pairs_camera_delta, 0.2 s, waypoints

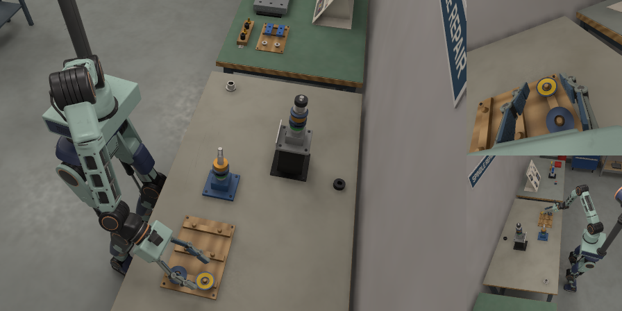R -105 329 1198, 77 60 23, -37 71 -60, 72. Base. Camera 2061, 0 -64 -77

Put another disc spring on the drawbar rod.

position x=+6 y=+7 z=+3 rotation rx=+0.0 ry=+0.0 rz=+0.1 | base forward=+0 left=+0 turn_left=+0.0
